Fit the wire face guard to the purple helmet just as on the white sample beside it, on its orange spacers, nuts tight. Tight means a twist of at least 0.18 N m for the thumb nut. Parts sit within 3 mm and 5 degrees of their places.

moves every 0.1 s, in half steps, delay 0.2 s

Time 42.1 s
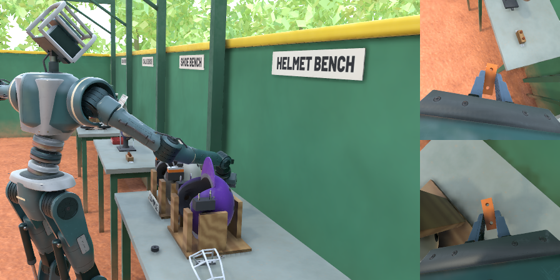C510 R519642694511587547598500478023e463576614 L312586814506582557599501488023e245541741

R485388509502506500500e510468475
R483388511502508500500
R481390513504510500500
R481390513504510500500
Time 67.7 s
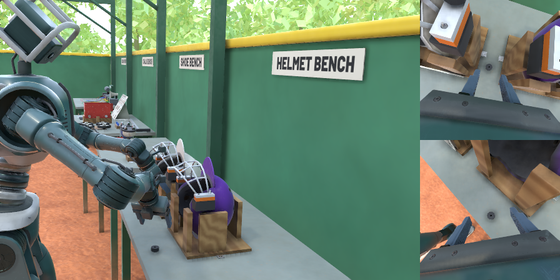C510 R458641577510582556598500482086e448575474 L459630645553582523538501408044e366582674

R496524496502494500500 L500508500
hold
hold
R500500500 L500500500
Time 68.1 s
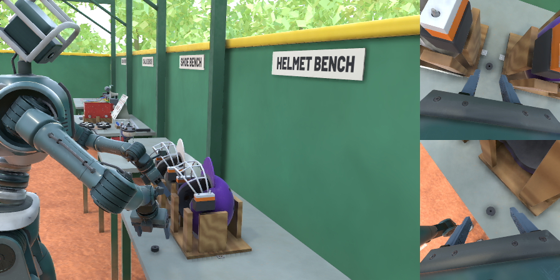C510 R457647576507582557599500488086e447576474 L458632645553582522538500408044e366583673

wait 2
R500514506500500500462 L508516503
R501528514 L516534505
R501538518 L523552510
R503538520 L527558510
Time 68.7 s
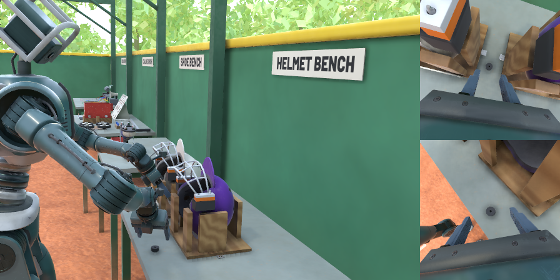C510 R457650577507582557599500487077e446578476 L460635645553582522538500408044e367584672

R501536518 L527562510
R501534516 L527560510500498500500
R501528512 L525556510
R503522510 L524550508
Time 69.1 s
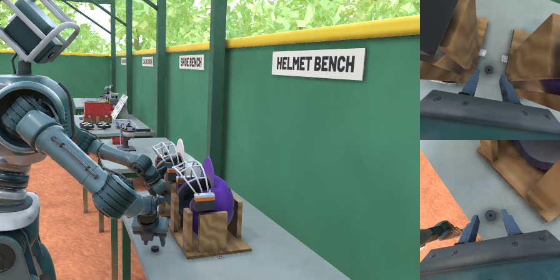C510 R457657581507582557599500488048e446582481 L466648648552582522539500408044e370589667

R502512506 L520542507
L516534507
L512528507
R500500500 L510524505
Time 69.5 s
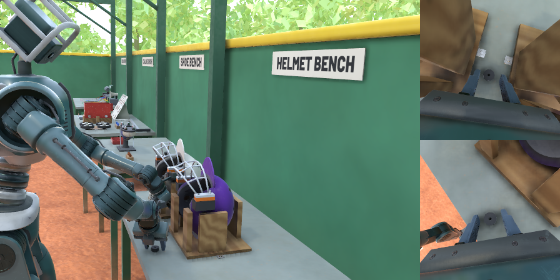C510 R458660582507582557599500488048e445584483 L470657649552582523539500408044e374591663

L506516502
L504506500
hold
hold
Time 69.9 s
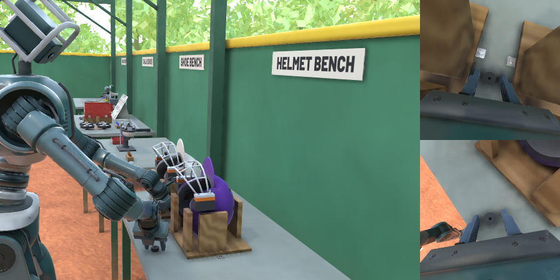C510 R458660582507582557599500488048e445584483 L472661650552582523539500408044e375592661

hold
R500500500500500500465 L500500502500500500469
hold
hold
hold
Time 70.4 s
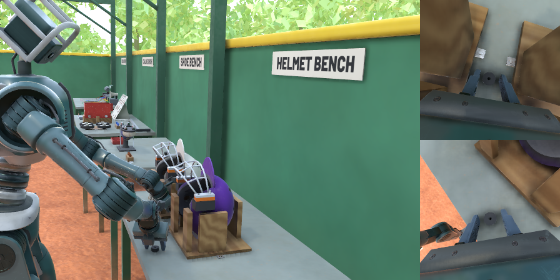C510 R458660582507582557599500488040e445584483 L472661650552582523539500408033e375592661

hold
hold
hold
hold
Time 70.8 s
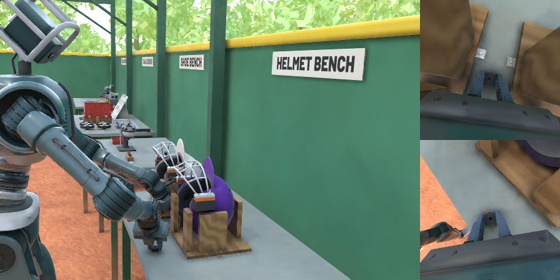C510 R458660582507582557599500488026e445584483 L472661650552582523539500408025e375592661

R500490500 L492484495
R500476500 L484468493
R502462500 L477448490
R502456500e513476491 L471434488e478476533
R506444498 L463416483e475470538
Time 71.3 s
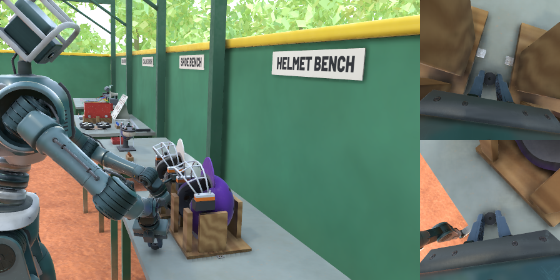C510 R458656582507582557599500487026e446582482 L469655649553582523539500408025e372591664

R508434499498498500500 L459406481
R512424499 L459398479500504500500
R512420499500496500500 L465398482500508500500
R512418499 L479400483500518500500
